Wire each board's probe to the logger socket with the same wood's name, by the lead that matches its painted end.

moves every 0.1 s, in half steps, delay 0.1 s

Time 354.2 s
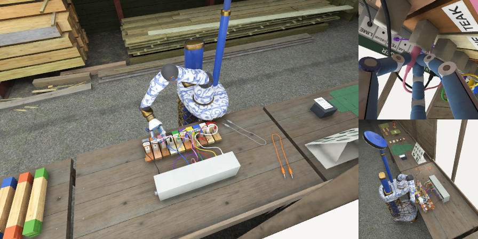C550 R466748414550550429582500558004t500479645i507501648m498501646e481651460

hold
Rt500512494i471486476m523487480
Rt500483499i504505499m492504501
R500498500t500485498
Rt500486497i502505499
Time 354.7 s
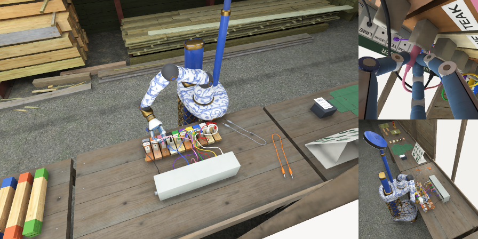C550 R466748415550550429582500558011t500472644i509502647m496502645e481651460

Rt500488500i501503500
Rt500495503
hold
Rt500502502
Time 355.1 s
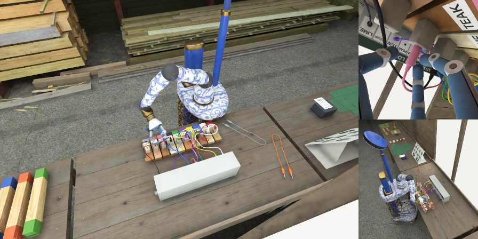C550 R466748414550550429582500558026t500459644i510506647m490505646e481651460

Rt500502501
hold
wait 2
R502478515501494504500
R510456528501486511500
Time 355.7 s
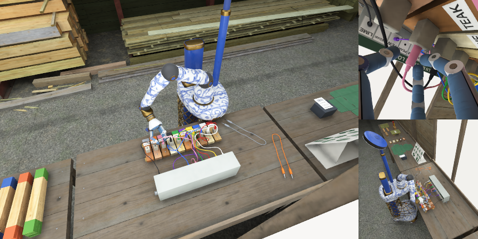C550 R466748414550550429582500558025t500461646i510506647m490505647e481651460

R540438520500472521500
R573428501500460529500
R593430484499458531500
R601438476495460530500
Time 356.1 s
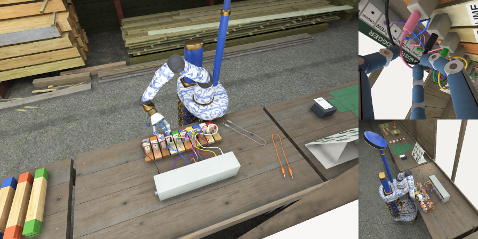C550 R474736418554558439568512572025t500461646i510506647m490505646e493638463

R604448473494460527500
R607456470492460525500
R610466468491460524500
R612474469490462526500
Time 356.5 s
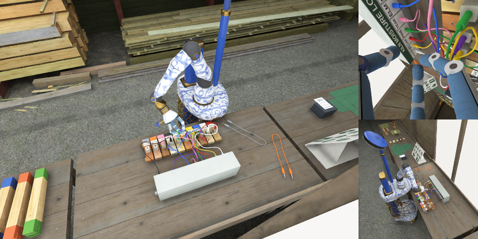C550 R498725413556568453540527587025t500461646i510506647m490505647e512624470

R614482470488462526500
R614488470487462523500
R614494470487464523500
R614496470485466523500
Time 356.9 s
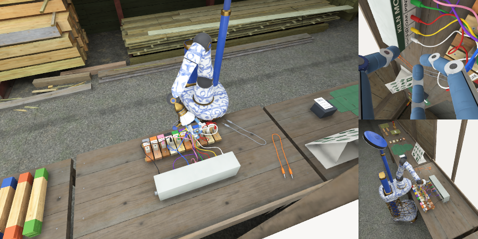C550 R523721407555575463507540591025t500461646i510506647m490505647e525619477

R615498472484466524500
R613498472482466524500
R614498470482466524500
R614498470482466524500
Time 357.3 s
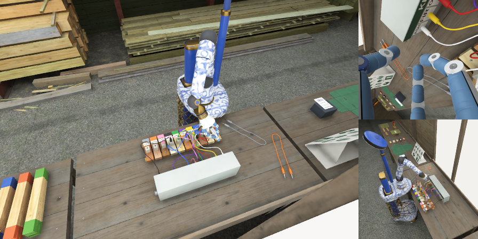C550 R548720401549581467475549584025t500461646i510506647m490505647e533617481

R616498470482468526500
R616500470482470526500
R616500470482470526500
R616500470482470526500
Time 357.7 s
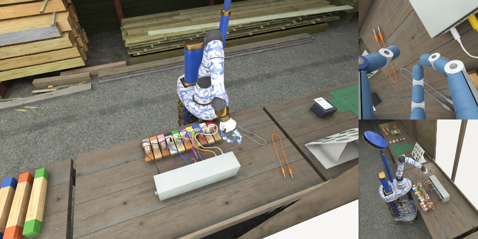C550 R573721395541585468446551567025t500461646i510506647m490505647e540618479

R616506470483472528500
R615514472483472528500
R613524472482474530500
R609534472482476530500
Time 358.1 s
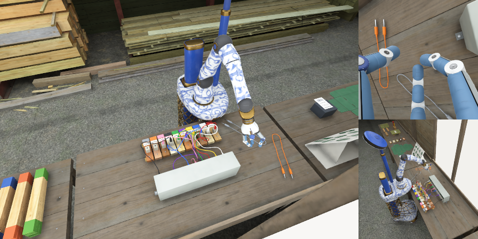C550 R599722389530589465423544546025t500461646i510506647m490505647e552621472

R606544474482476530500
R598554473484478531500
R594566474486482531500
R587576474487484529500
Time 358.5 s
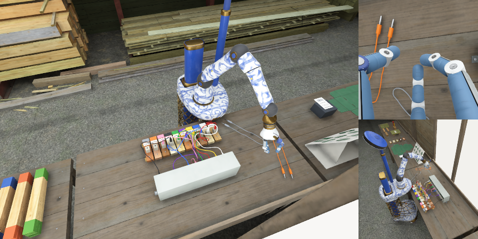C550 R622731383516589458408529526025t500461646i510506647m490505647e575632467

R582582477487484529500
R575582479487486528500
R562576483492492519500
R544568486495498509500
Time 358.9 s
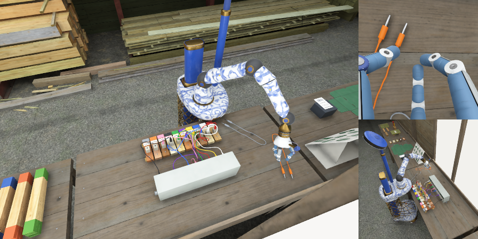C550 R642748378502588452401509512025t500461646i510506647m490505647e597653465

R522554490497500503500
R509538492
R501520496
hold
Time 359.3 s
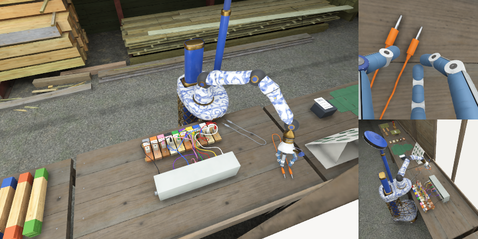C550 R649760376499587450401505511025t500461646i510506647m490505647e604667463

R498500499
hold
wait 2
R498518491500498500500t500505500i495497500m504498500
R497536482500496500500
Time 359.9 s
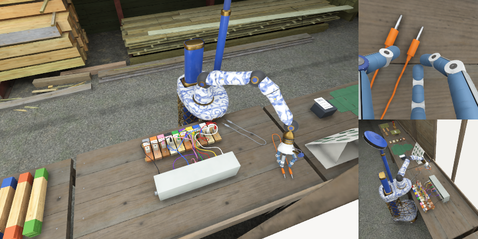C550 R649761376499586450401505511025t500461646i510506647m490505647e604667462

R498538480500496500500i495497500m504498500
R498532487t500505500i496498499m504498500
R500522494500498500500
R499516498t500505500
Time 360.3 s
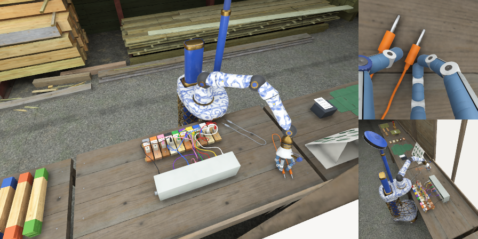C550 R648768373500587450400505508017t500466646i506503648m493503647e605673459

Rt500505500
Rt500505500
Rt500505500
Rt500505500
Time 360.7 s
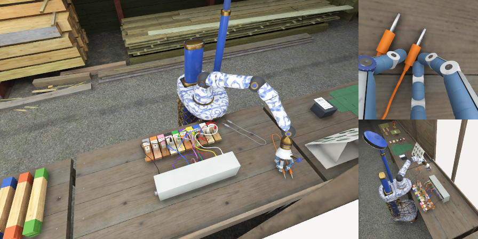C550 R649769373501586450400505508011t500472647i509503648m497501646e605674458

Rt500505500
Rt500504499i491497496m503498499
R498510499t500511496i482492489m512493492
Rt500517492i474487481m520488484
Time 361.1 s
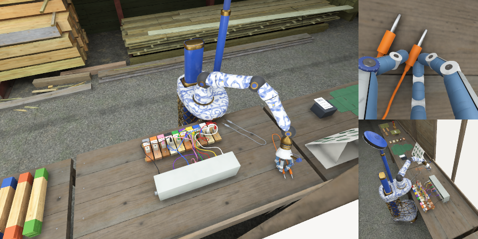C550 R649769373501586450400506508009t500475647i509502648m497502646e605674458

Rt500519491i472487479m522488482
Rt500519491i472488479m522488482
R496504501t500518492
R489480507506500502500
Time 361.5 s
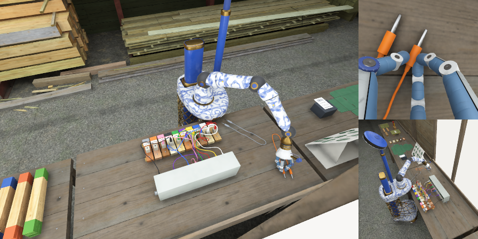C550 R649770372501586449400506508006t500477646i508500647m498500645e605674458

R478452516510498503500e475446494
R458420523518494503500
R441406528524492505500t500516493i474489482m520489485
R428404530525494506500t500518492i472488479m522488482
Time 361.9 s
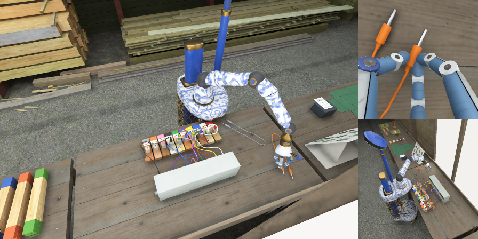C550 R644760376501590456400504506006t500477646i508500647m498501645e599663457

R421408533524494503500
R412416534522492503500
R405426536522492504500
R399438538520492504500
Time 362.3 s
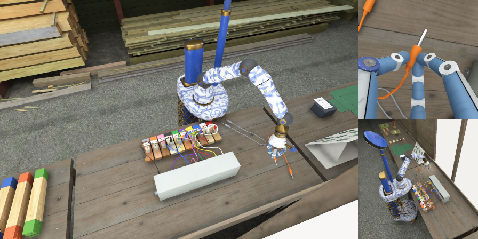C550 R627741383501596471400501500006t500477646i507500647m498501645e583643458

R394452541518492501500
R389466544516492501500
R384480544514492502500
R383490542510492501500
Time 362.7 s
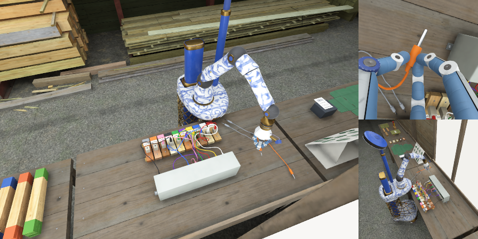C550 R604730392501598483400500494006t500477646i507500647m498501645e566630463

R380496539508492500500
R378498532506492500500
R377498521502492499500
R376500510499492498500
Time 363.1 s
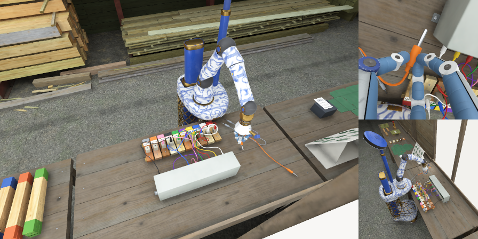C550 R578729400502599488401501487006t500477646i507500647m498501645e553622471

R377500500496492499500t500512495i478491486m516491489
R378500488494492498500
R379502480492494498500
R378506476488494498500
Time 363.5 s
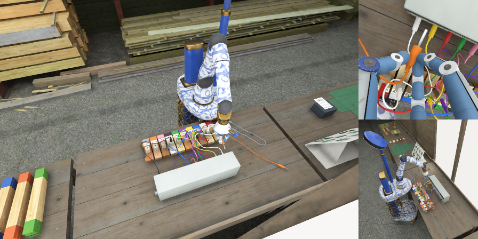C550 R551729400506599485402503481006t500477646i508501648m497501646e542619474

R380512476486492498500
R382522475484492499500
R385530473480492498500
R388542477478492497500i478491485m518491488
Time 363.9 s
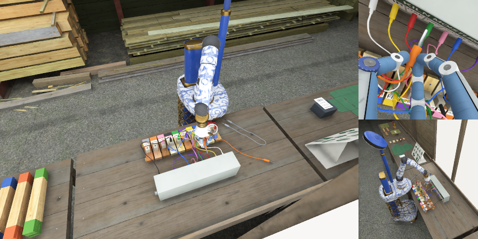C550 R521733393509596474403502475006t500477646i507501648m497501646e530621469

R392554478478492497500t500515493i475489482m520490485
R401564476478492497500t500517492i473488480m522488483
R409570475476494497500t500518492i472488479m523488482e377550479
R428568474482496499500
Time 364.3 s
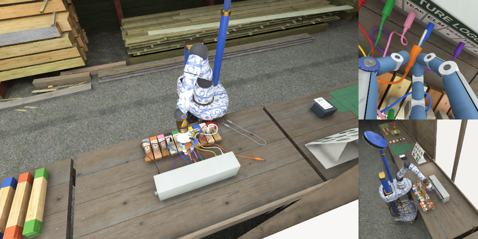C550 R501743387513591461405501470006t500477646i507500648m497501646e516627462

R450560472487498500500
R477546472
R494532477
R502518486t500515493i475489482m520489485
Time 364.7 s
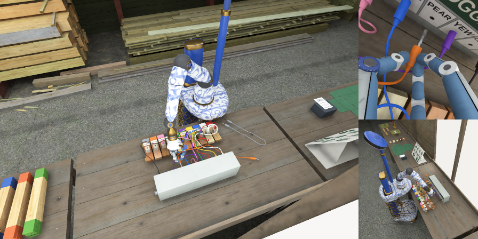C550 R488756381514587453405498468006t500477646i507501648m498501646e497638458

Rt500512495i479491486m516491488
hold
R500498500
hold
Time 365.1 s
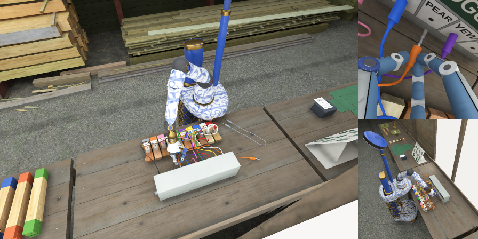C550 R489758380514587453405498468006t500477646i507501648m497501646e496640457

R502496499
R505492497
R507492492498500499500
R506494487
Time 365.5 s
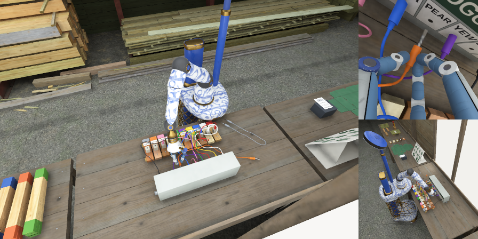C550 R489758379514587452405498468006t500477646i507501648m497501646e497639457

R505496485
R505498485
R503500490
R502500492
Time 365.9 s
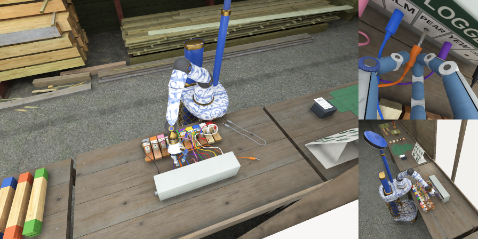C550 R490757376514586452405498468006t500477646i507501648m497501646e498640455

hold
hold
hold
R502498492t500519491i471487478m523487481
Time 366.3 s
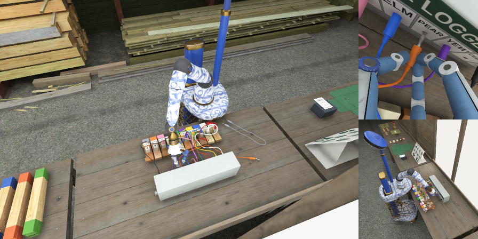C550 R490757375514586452405498468006t500477646i507500648m497501646e498640454

R507498483t500522489i468485474m527485477
R508500480i468485473m527485476
R508500480t500524488i466484471m529484474
R509500478t500526485i464483466m532483469
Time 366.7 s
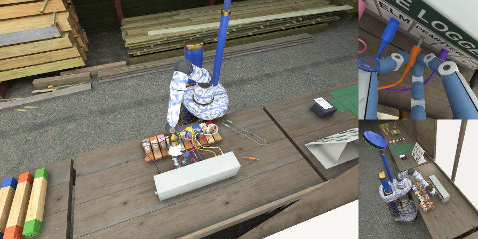C550 R491757373514587452405498468005t500477646i507500647m497500646e500641453

R508500480t500529483i461481461m535481464
R509500478t500530482i461480459m536481462
R509500476
R511498476
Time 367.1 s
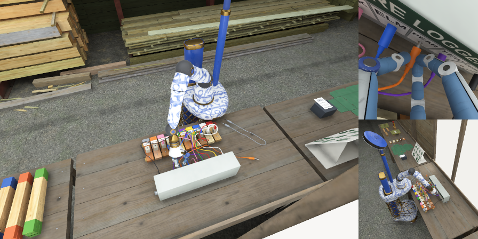C550 R492757371514587452405498468004t500478645i505500647m497501646e501642451

Ri461480459
hold
R505498491
hold
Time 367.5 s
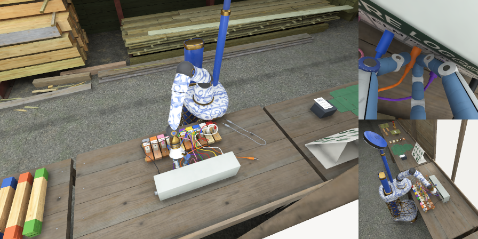C550 R493757369514587452405498468004t500479645i506501647m497501646e502642450

R505498489
hold
R501500496
R499500504
R499500504
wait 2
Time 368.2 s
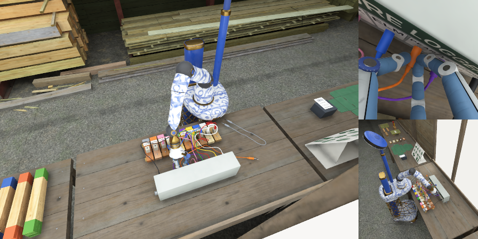C550 R493757369514586452405498468004t500479645i506501648m497501646e501642450

Rt500494499i489496491m507497494
Rt500483499i504505499m493505501
Rt500484498m493505501
Rt500481499
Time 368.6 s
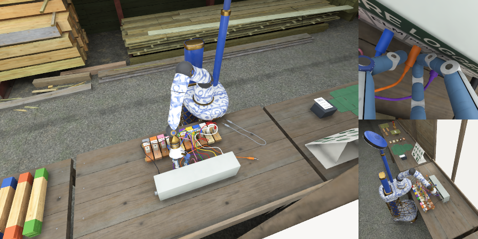C550 R492757370514586452405498468015t500469644i508502646m494503645e501642450

Rt500493502
Rt500499503
Rt500504503
hold
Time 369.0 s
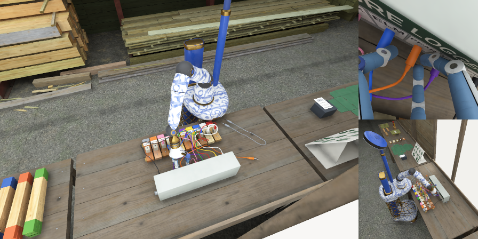C550 R493757370514586452405498468027t500459646i510506647m490506647e501642451

Rt500501501
hold
hold
R497474511
R496444522
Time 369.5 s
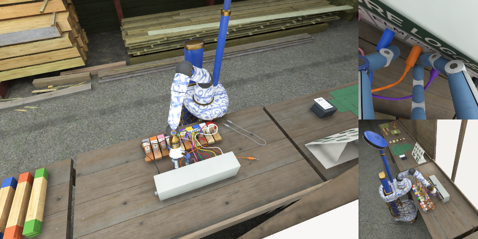C550 R493756370515586452405498468026t500461647i510506647m490506647e501642451

R507416525
R525400520500496500500
R554406516502484499500
R582424512503470497500
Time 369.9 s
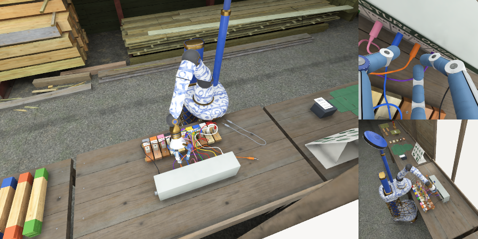C550 R496737375516586452406498466026t500461647i510506647m490506647e509631459

R601452512503464497500
R613474513502464499500
R619488513502466499500
R619496515503466497500
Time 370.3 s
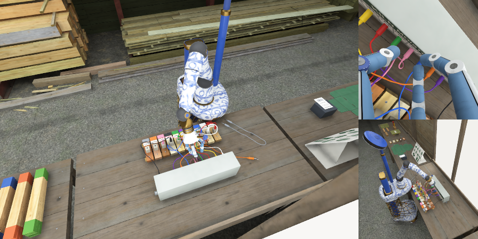C550 R519728378528587459418499443026t500461647i510506647m490506647e519625465

R617498514503466497500
R617500514503468497500
R617500514502468499500
R617500513502468499500
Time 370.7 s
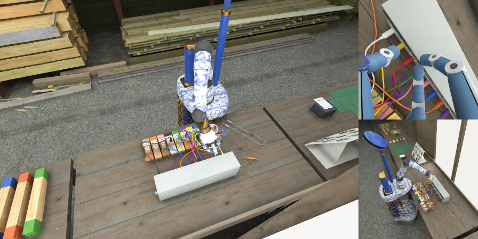C550 R545728382538587469434502425026t500461647i510506647m490506647e525623465

R615498512501468496500
R617500514501468496500
R617506514503468497500
R615514514502468499500
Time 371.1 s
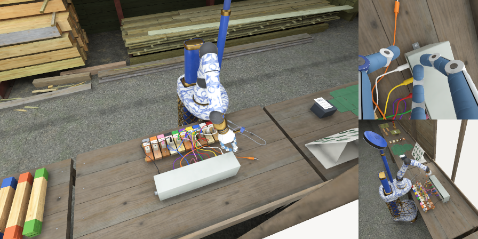C550 R572728386545587480455503411026t500461647i510506647m490506647e531624462

R609530512501468498500
R601552512501470496500
R579578509501478496500
R553596506501490498500
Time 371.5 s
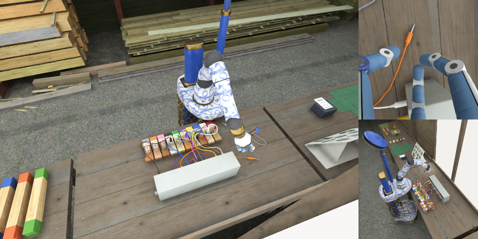C550 R595737389549587493477505403026t500461647i510506647m490506647e537630452

R532592504
R520580504498500499500
R510560503
R503540503500500500500
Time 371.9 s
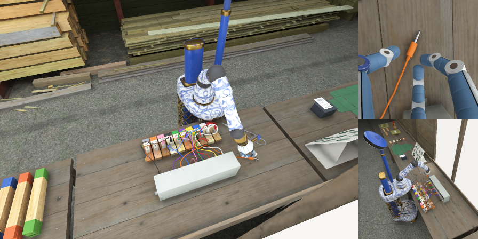C550 R602758390550586494480505402026t500461647i510506647m490506647e540643438

R499520502
hold
hold
hold
R507518498500496500500t500506500i496498500m504497500
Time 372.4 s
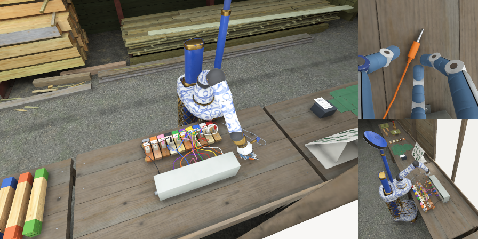C550 R602760390550586494479505402026t500461647i510506647m490506647e539645437

R514536496500494500500
R514540494499494502500t500506500i495497500m505497500
R509534497t500506500i495497500m504498500
R505524497498498499500t500506500
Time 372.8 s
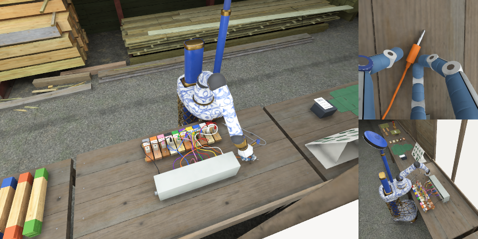C550 R604766389550587496483506402017t500467647i507504647m493504647e541650433

R500516500t500506500
R500510500t500506500i496499498
Rt500506500
Rt500506500
